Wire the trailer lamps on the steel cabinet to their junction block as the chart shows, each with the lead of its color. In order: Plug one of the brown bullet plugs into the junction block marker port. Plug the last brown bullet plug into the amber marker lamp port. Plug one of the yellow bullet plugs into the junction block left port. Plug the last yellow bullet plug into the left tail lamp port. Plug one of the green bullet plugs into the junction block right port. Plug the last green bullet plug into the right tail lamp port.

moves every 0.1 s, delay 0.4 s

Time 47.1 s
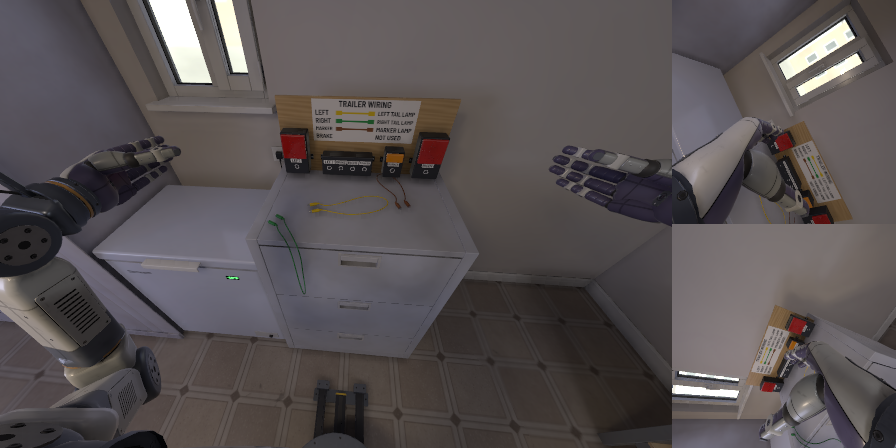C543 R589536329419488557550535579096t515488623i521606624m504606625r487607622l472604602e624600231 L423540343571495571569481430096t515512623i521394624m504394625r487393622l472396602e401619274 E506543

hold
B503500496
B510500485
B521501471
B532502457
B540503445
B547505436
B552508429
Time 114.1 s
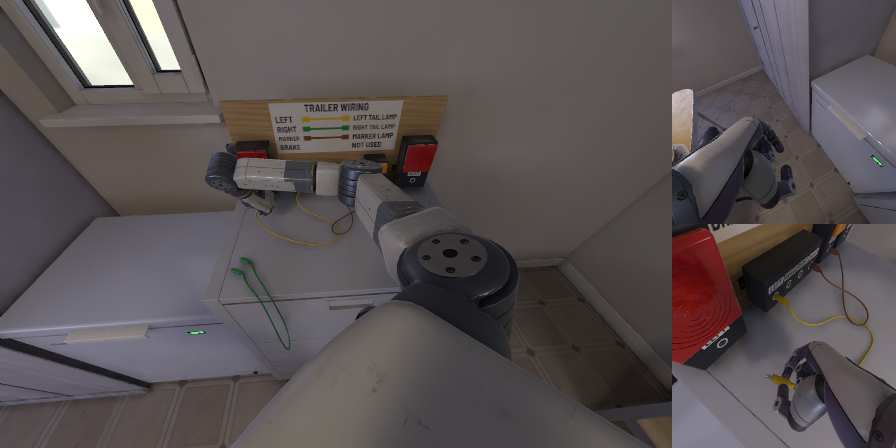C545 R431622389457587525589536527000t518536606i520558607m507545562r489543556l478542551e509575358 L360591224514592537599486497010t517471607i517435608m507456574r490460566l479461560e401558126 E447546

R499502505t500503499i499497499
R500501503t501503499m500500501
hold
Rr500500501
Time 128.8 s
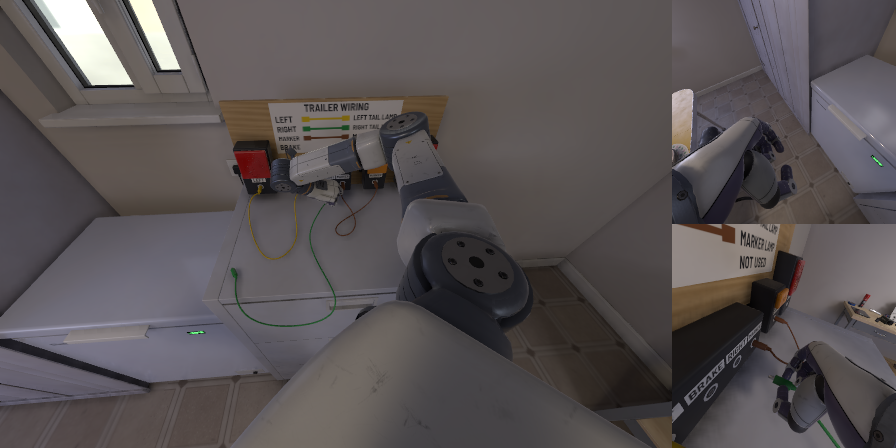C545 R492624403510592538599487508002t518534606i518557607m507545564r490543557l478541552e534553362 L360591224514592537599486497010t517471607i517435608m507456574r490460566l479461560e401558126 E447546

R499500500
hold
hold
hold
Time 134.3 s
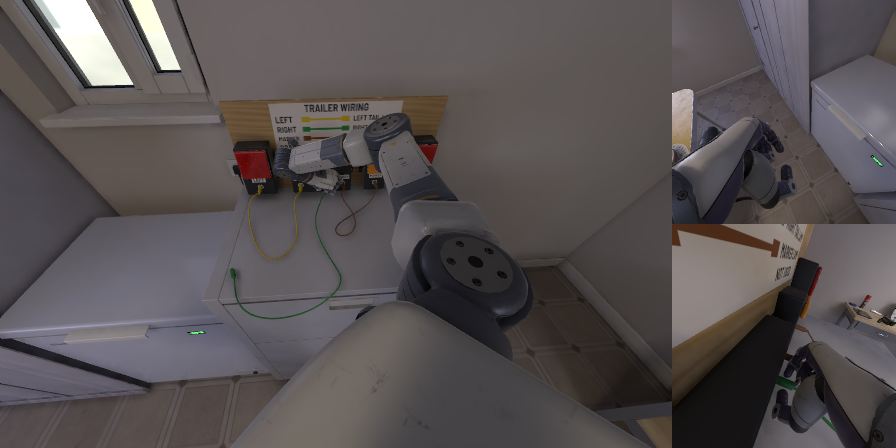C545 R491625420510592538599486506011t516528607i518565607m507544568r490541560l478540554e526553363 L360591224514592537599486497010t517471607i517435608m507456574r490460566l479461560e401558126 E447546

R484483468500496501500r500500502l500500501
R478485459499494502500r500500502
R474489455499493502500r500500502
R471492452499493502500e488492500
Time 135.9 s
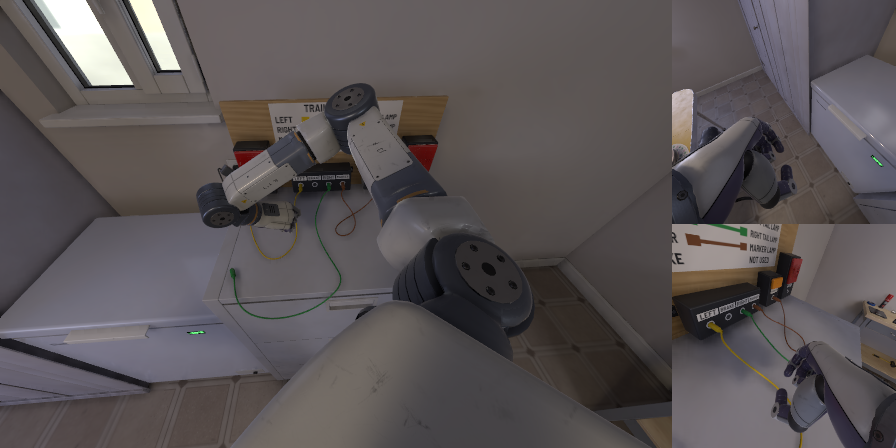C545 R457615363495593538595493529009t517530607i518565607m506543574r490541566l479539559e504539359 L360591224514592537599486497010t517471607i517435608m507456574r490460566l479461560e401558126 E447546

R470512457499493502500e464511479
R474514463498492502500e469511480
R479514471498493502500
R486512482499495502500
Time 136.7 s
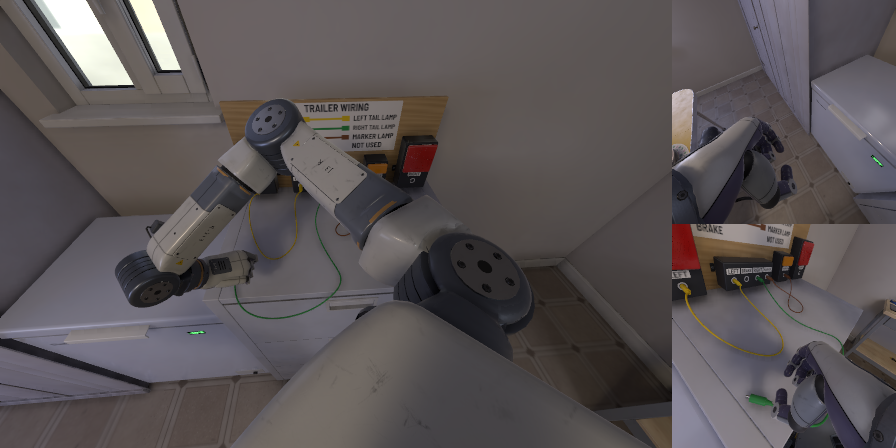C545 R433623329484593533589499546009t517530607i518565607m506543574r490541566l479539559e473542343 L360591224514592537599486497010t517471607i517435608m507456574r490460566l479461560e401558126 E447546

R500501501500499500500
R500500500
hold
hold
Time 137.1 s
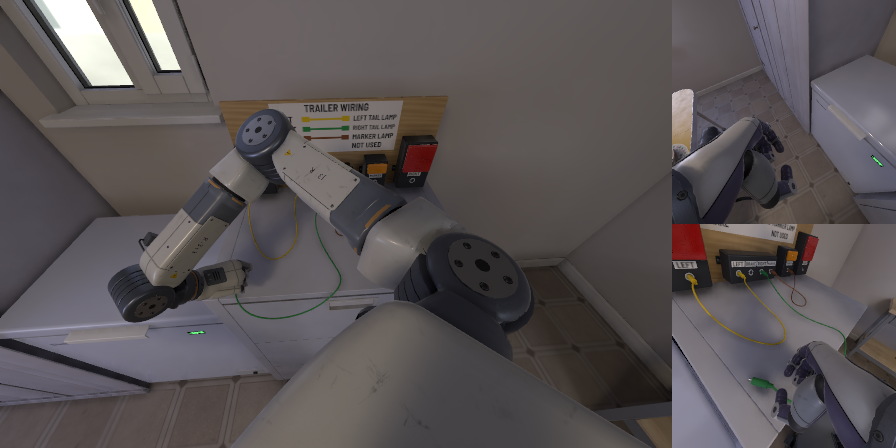C545 R430627326482593533588500548009t517530607i518565607m506543574r490541566l479539559e470545341 L360591224514592537599486497010t517471607i517435608m507456574r490460566l479461560e401558126 E447546

R495503511500496500500
R491506520499493500500
R491512520499491500500
R494515512500491501500
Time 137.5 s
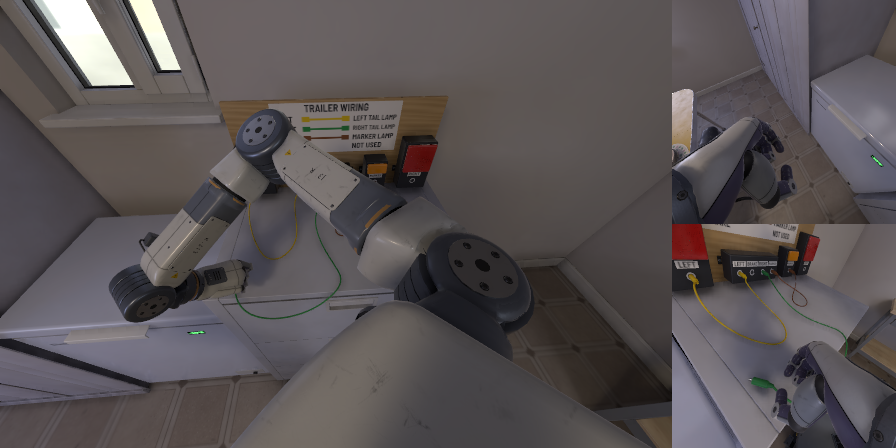C545 R430627326482593533587500549009t517530607i518565607m506543574r490541566l479539559e470545341 L360591224514592537599486497010t517471607i517435608m507456574r490460566l479461560e401558126 E447546

R497516505
R499513501
R500510500
R500508500500500500500
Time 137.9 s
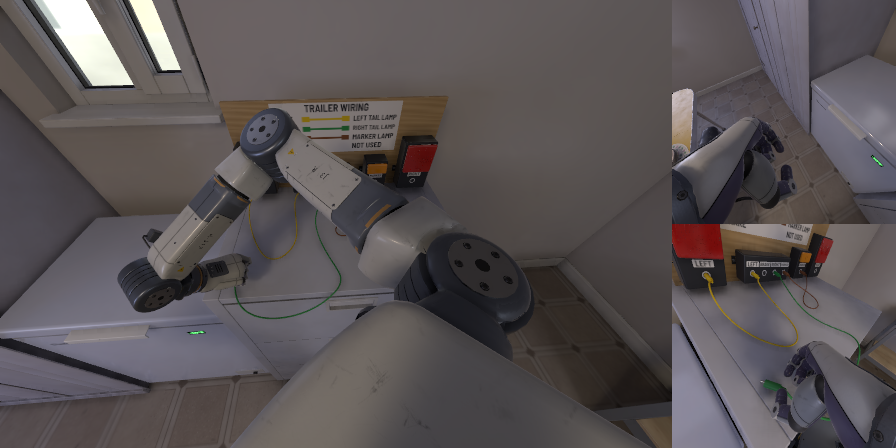C545 R428629332479593531583500556009t517530607i518565607m506543574r490541566l479539559e472545343 L360591224514592537599486497010t517471607i517435608m507456574r490460566l479461560e401558126 E447546

hold
hold
hold
Rt500504500i501495500
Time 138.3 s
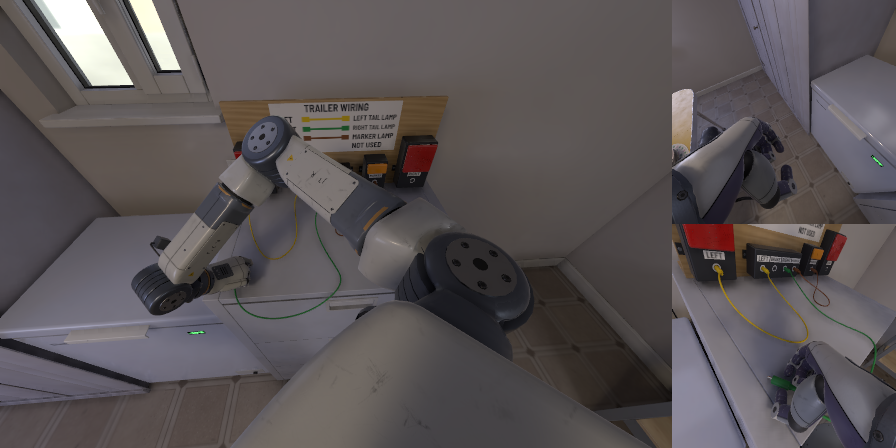C545 R427635333477593530580500559009t517530607i518565607m506543574r490541566l479539559e472548342 L360591224514592537599486497010t517471607i517435608m507456574r490460566l479461560e401558126 E447546

R500502500
Rt500504500
Rt499498500i500496500
Ri500496500
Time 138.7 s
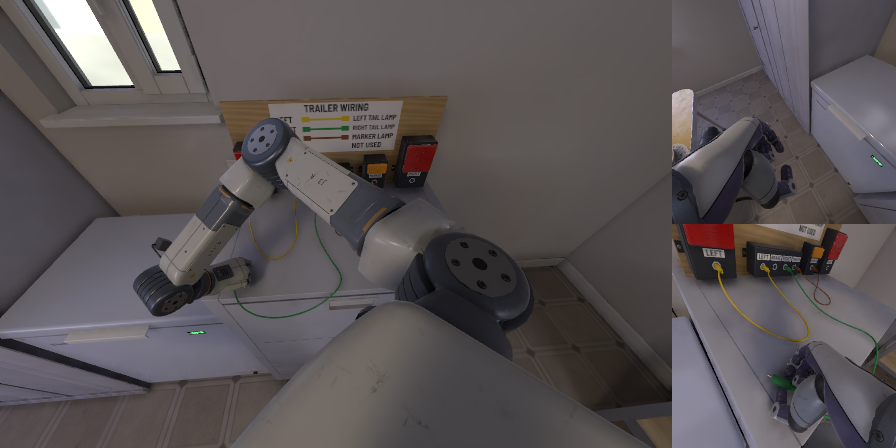C545 R427636333477593530580501560009t518530606i518565607m506543574r490541566l479539559e471549342 L360591224514592537599486497010t517471607i517435608m507456574r490460566l479461560e401558126 E447546

Ri500498500
Rt500502499i500499499m500500499
Rt501507498i501497498m500500497r500500497l500500498
Rt500508497i501494497l501500497
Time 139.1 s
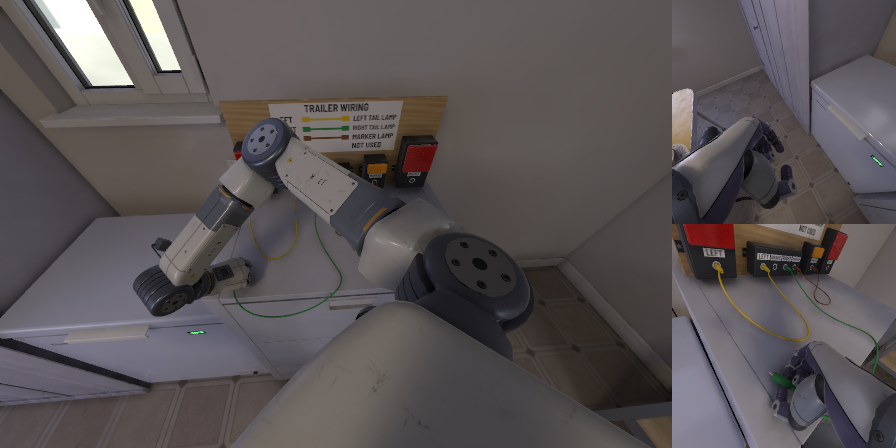C545 R427636333477593530580501560004t518532606i518559607m506543574r490541566l479539559e471549342 L360591224514592537599486497010t517471607i517435608m507456574r490460566l479461560e401558126 E447546

Rm500500497r500500497
Rt500507498i501492497m500500497r500500497l501501497
Rm500500497r500500497
Rm500500497l500500498
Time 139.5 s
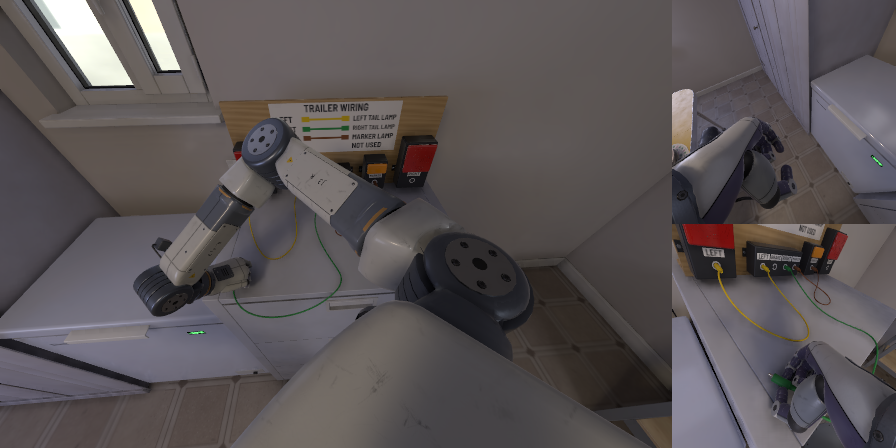C545 R427636333477593530580501560003t518533605i519558607m506544572r490541564l479539558e471549342 L360591224514592537599486497010t517471607i517435608m507456574r490460566l479461560e401558126 E447546

Rt500507497m500500497r500500497l500500498
R502498501
R505493502m500500497r500501497l500501498
R512486506500501500500t501505498i501493497m500500497l500501498
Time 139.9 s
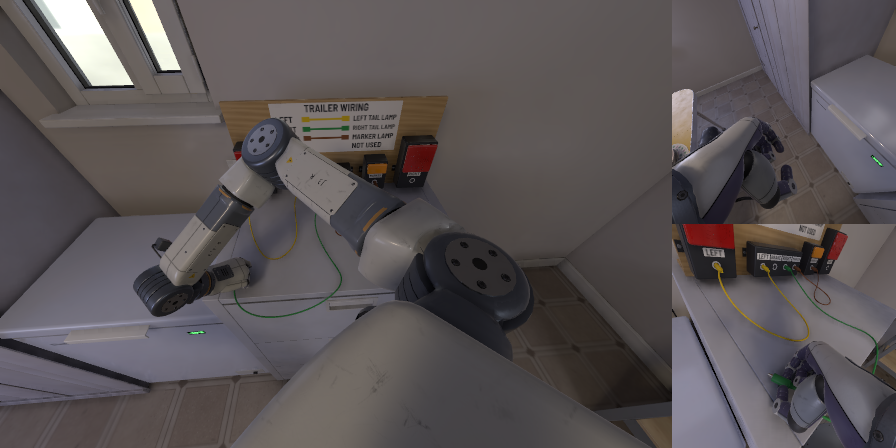C545 R427636333477593530580500560001t518534605i519557607m506544569r490541561l479540555e471549342 L360591224514592537599486497010t517471607i517435608m507456574r490460566l479461560e401558126 E447546

R522482510499503501500t501502499i501496498
R534482515498506503500m500501499r499501499l500501499
R545484520498507503500
R551487523498507503500t500502499
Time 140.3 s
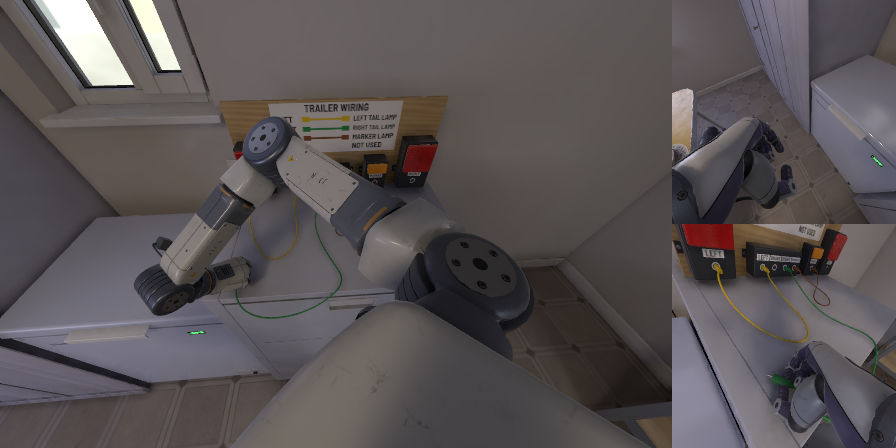C545 R428634333477593530580500559001t517534606i518557607m506544565r490541558l479540553e474547344 L360591224514592537599486497010t517471607i517435608m507456574r490460566l479461560e401558126 E447546

R552490524498507502500r500501500e553487523
R552492524498507502500e555489519
R552493523499506502500l500500501
R552494523499505502500m500500501r500500501
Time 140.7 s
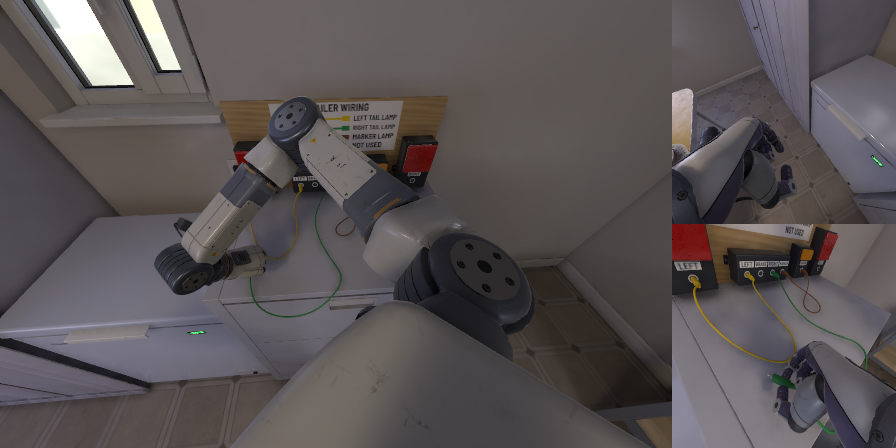C545 R443627340476593530585505553002t518534606i519558608m506545564r490542556l478542551e490541354 L360591224514592537599486497010t517471607i517435608m507456574r490460566l479461560e401557126 E447546

R552496524499505502500
R552496524499505502500e574511504
R553497524499505501500e579521498
R553497525499505501500e583525490
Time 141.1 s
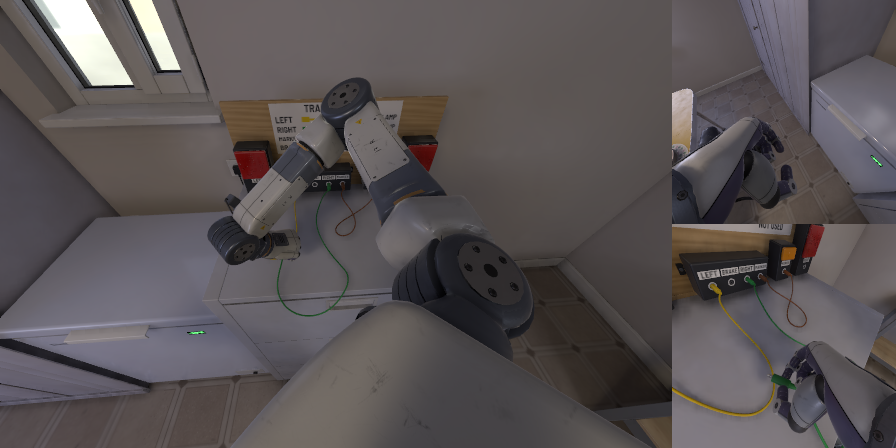C545 R462624349476592529588509546002t518534606i519558608m506545564r490543557l478542551e508538360 L360591224514592537599486497010t517471607i517435608m507456574r490460566l479461560e401557126 E447546

R553498525500505502500r500500499e581527481
R553499524500505502500m500500499e576525473
R553499524500505502500t501503498i501495497l501500499
R552498525500505502500t501502499r500501499
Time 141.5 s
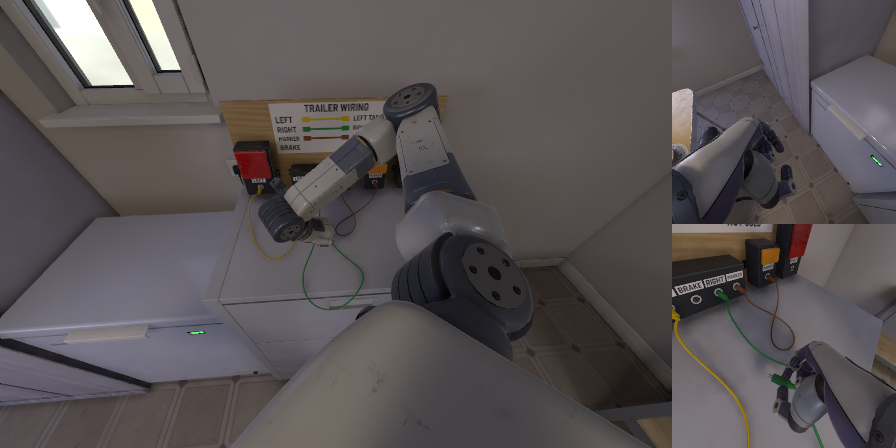C545 R485622359475592529591512539002t518534606i519558608m506545564r490542557l478542552e547544360 L360591224514592537599486497010t517471607i517435608m507456574r490460566l479461560e401557126 E447546

R552499526500505502500t501503498m500500499
R553500526500505502500t500502499i500496498
R552501525500505502500
R552501525500506502500t500503498i501495497
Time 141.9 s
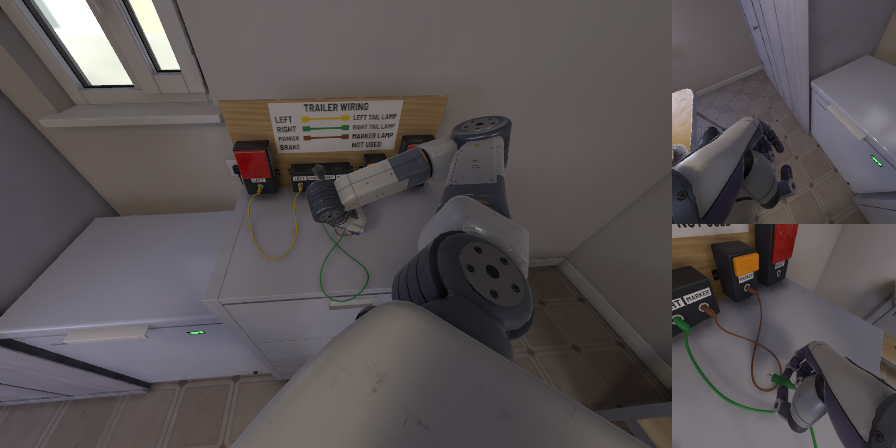C545 R504621368474592530593515534002t518534606i519557608m506545564r490542557l478542552e570551351 L360591224514592537599486497010t517471607i517435608m507456574r490460566l479461560e401557126 E447546

R552501526500506502500t500502499i501496498
R552501527500506502500
R550502527500505502500m500500501e516505473
R550503527499506503500t500503498i501495497e512505478
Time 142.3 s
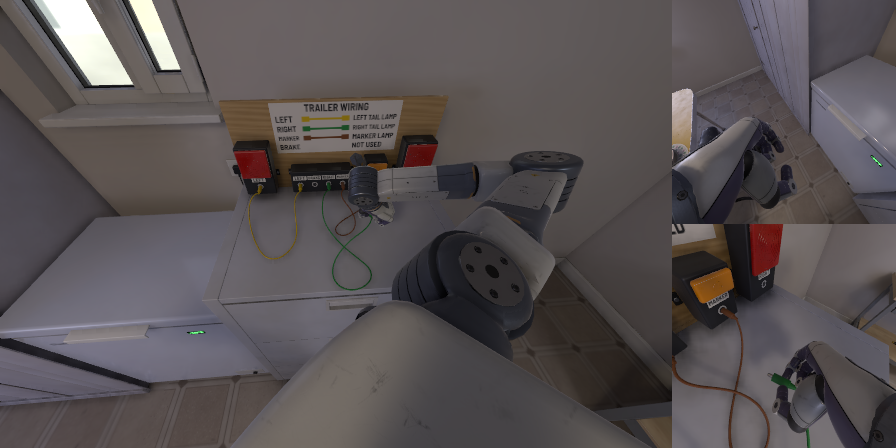C545 R526621379473591531594519527002t518534606i518558608m506545563r490543556l479542551e591558333 L360591224514592537599486497010t517471607i517435608m507456574r490460566l479461560e401558126 E447546

R550504528500507503500t500504498i501494497m500501500e508504484
R545504526500507503500t500505497i501493496m500500499e505502490
R536504523500507503500t500506498i501492496e501503497
R525504518500506503500t501507497e499503501
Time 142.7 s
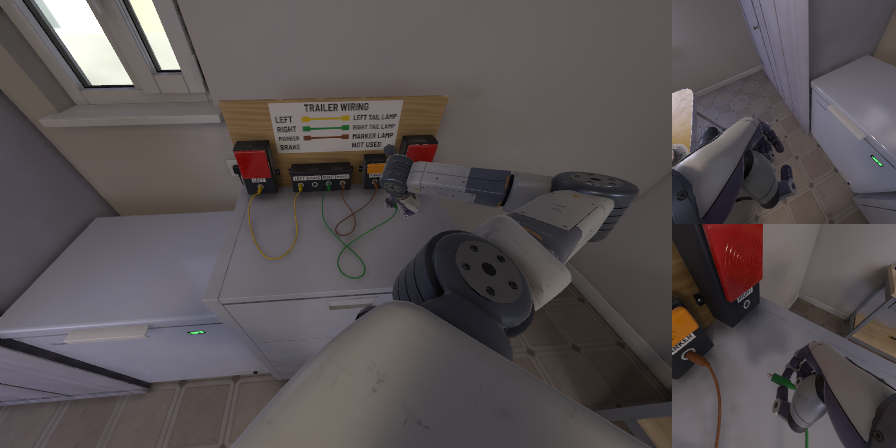C545 R547622390473591532596522519002t518534606i519558608m506545563r490543556l479542551e600561320 L360591224514592537599486497010t517471607i517435608m507456574r490460566l479461560e401558126 E447546

R517504514t501505498i502493496e498502503
R509503510t501503499i501496498l500500499
R504502506t500502499l499500500
R501501503m500500501l500500501
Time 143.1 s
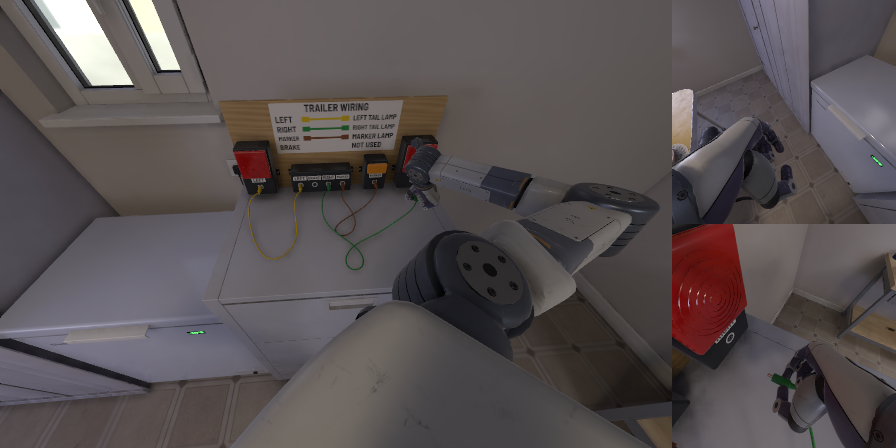C545 R565623401471590534596527510002t518534606i518557607m506545563r490543556l479542551e602562315 L360591224514592537599486497010t517471607i517435608m507456574r490460566l479461560e401558126 E447546

R500501501i500496498r500500501
R500501501
hold
hold
